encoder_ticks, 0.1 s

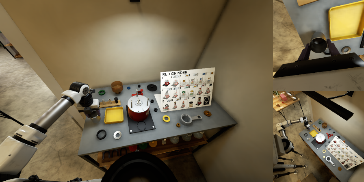R joints -99 88 88 114 91 93 151, 576 300 93, 0 0 -100, 24 -97 0, 55. Torso joints 635. Base. Head 4 44. Camera 252 6 631, 72 5 -69, 6 -100 0
925,3046,3053,3346,3087,3101,3763,55,635,0,0,2048,2090,2544

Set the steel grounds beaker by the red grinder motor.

938,3053,3023,3396,3064,3127,3701,44,639,0,0,2048,2090,2544
